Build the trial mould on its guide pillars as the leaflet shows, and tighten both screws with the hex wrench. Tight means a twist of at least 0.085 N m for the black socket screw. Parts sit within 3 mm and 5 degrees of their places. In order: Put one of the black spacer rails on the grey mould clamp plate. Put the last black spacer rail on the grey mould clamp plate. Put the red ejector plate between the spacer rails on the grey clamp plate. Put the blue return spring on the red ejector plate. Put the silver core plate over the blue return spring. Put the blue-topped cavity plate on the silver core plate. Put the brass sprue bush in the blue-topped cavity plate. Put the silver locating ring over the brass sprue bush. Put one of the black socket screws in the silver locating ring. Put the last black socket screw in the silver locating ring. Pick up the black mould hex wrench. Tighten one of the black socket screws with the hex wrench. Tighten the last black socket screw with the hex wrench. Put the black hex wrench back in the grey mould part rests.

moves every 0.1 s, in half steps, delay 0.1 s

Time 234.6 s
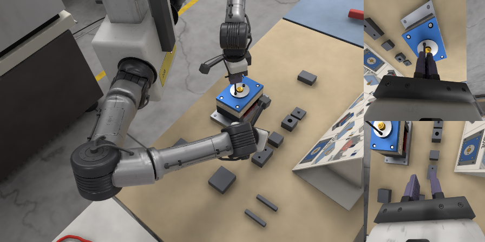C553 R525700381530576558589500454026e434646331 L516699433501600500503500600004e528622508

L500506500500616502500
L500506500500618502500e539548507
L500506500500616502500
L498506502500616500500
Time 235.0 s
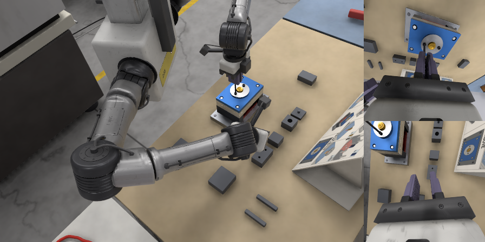C553 R525700381530576558589500454026e434647331 L516699433500600500570500572004e534629509

L498506502500618500500e528546503
L500506502500616502500
L500506502500616502500e524544500
L500506502500616500500
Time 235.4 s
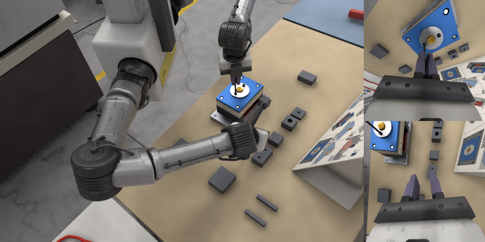C553 R525700381530576558589500454026e434647331 L516699433500600500600500494004e540639510

L498506502500616500500e518540496
L500506502500616500500
L500506502500616500500e516540497
L500506502502616500500
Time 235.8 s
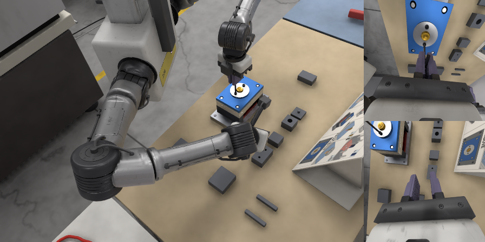C553 R525700381530576558589500454026e434647331 L516699433500600500553500415004e544648510

L500506502502618500500e512534495
L500506502500616500500
L500506502500616500500
L500506502500616500500e508530497
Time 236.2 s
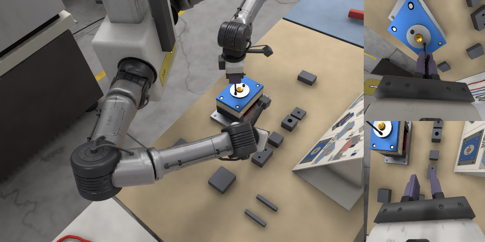C553 R525700381530576558589500454026e434646331 L516699433500600500481500402004e546654509

L502506502502618500500
L500506502500612500500
L500506502500592500500
L500504500500566500500e504514500
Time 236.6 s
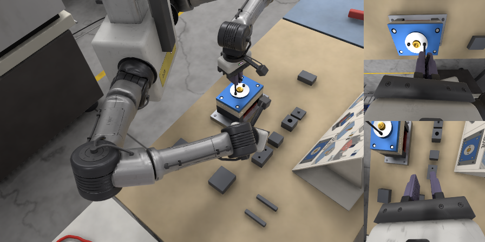C553 R525700381530576558589500454026e434647331 L516699433501600500414500449004e548660508

L500496500502526500500
L500488500502490500500
L500488502500464500500
L500494502500444500500
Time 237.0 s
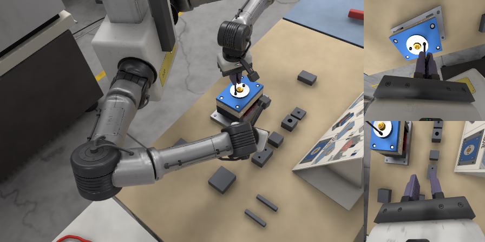C553 R524700381530576558589500454026e434646331 L516697433501600500406501467004e548660508

L500500500500418500500e496482504
L500500500500396500500e492470505
L502500500500386500500
L502500500500382500500
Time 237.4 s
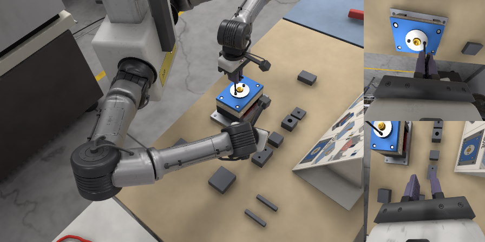C553 R524700381530576558589500454026e434647331 L516697433501600500437501423004e547656508

L500500500500382500500e490466505
L498498500500384500500
L500500500500384500500e486464505
L500500500500384500500
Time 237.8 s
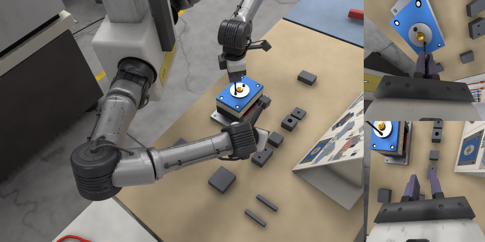C553 R525700381530576558589500454026e434647331 L516697433500600501529501404004e544647510

L500498500500382500500e484462503
L500500500500384500500
L500502500500384500500e480460502
L500500500500384500500
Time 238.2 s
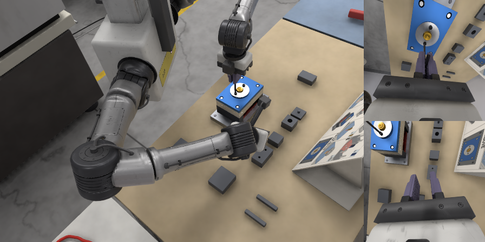C553 R525700381530576558589500454026e434646331 L516697433500600500587500451004e541641510

L500498500500384500500e476456500
L500500498500384500500
L500500498500384500500e470456497
L500500500500384500500
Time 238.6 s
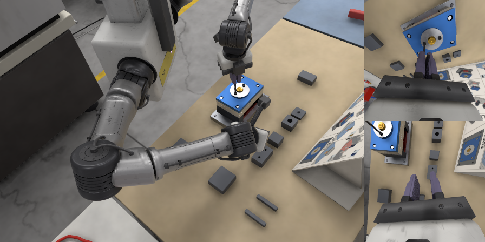C553 R525700381530576558589500454026e434646331 L516697433500600500594500535004e536632510

L500498500500384500500e463454495
L500498500500382500500
L500498500500382500500e455452492
L500500500500384500500
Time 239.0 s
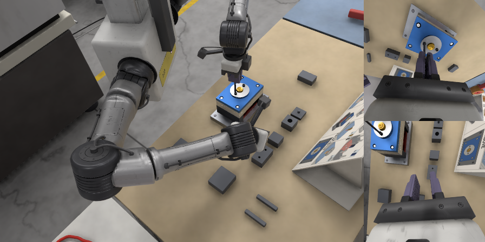C553 R525700381530576558589500454026e434646331 L516697433500600500533500594004e529623509

L500500500500384500500e449456487
L500500500500388500500
L500500500500408498500e467474489
L500500500500434498500e488490495
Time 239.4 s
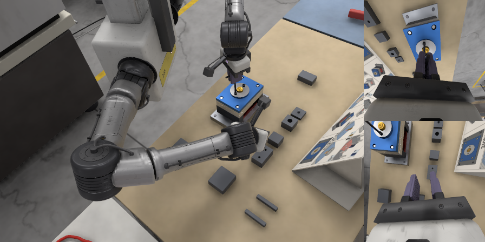C553 R524700381530576558589500454026e434646331 L516697433500600500442500582004e517612505

L502504500500464500500
L502508502
L500510500500498500500
L500512500
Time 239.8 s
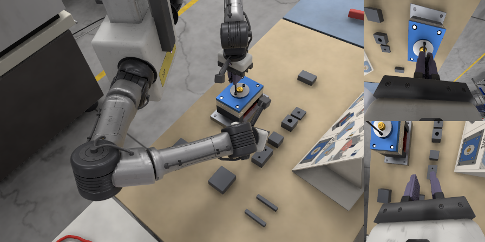C553 R525700381530576558589500454026e434646331 L516698433500600500425500566004e516613505

L500508500
hold
hold
L500506500500546500500
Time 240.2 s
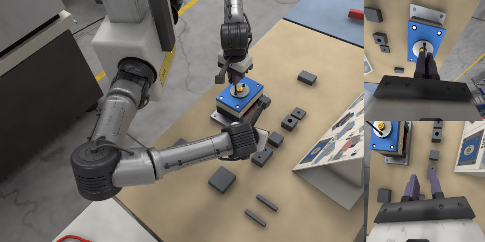C553 R525700381530576558589500454026e434646331 L516699433500600500425500566004e517613504

L500506500500592500500e545536514
L500506500500610500500
L500506500500612500500e549544514
L500506500500612502500
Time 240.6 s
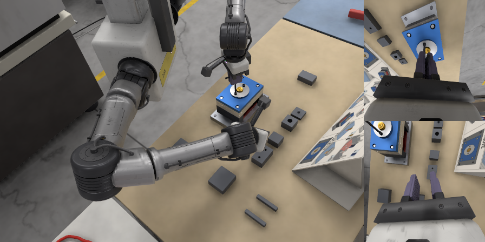C553 R525700381530576558589500454026e434647331 L516699433501600500489500599004e526620507

L500506500500612502500e543546510
L500506500500614502500
L498506500498614500500e537546507
L498506502498612500500
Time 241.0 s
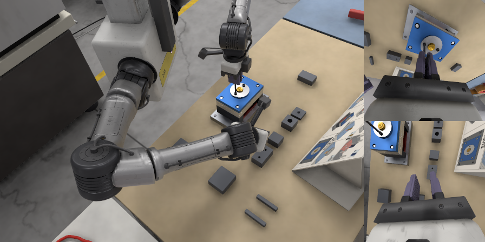C553 R525700381530576558589500454026e434647331 L516699433500600500558500582004e533628509

L500506502500612502500e528544501
L500506500502614502500
L498506500500612500500
L498506502500612500500e522542500
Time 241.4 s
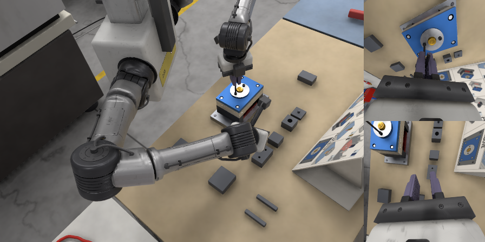C553 R525700381530576558589500454026e434647331 L516699433500600500600500504004e540639510

L500506502500614500500
L500506502500612502500e518538498
L500506502500612502500
L500506502500612500500
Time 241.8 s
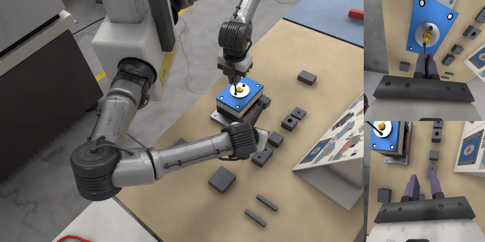C553 R525700381530576558589500454026e434646331 L516699433500600500577500436004e543645510

L500506502500612500500e512534497
L500506502500612500500
L500506502500612500500
L500506502500612500500e510532495
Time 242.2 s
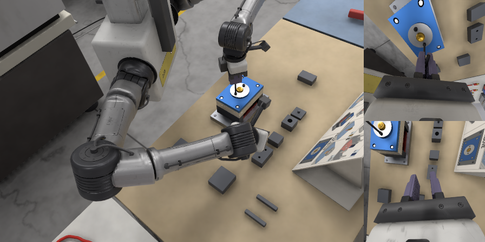C553 R525700381530576558589500454026e434647331 L516699433500600500495500400004e546654509

L500506502500612500500
L500506502500612500500
L500506502500614500500e506528495
L500506500500614500500
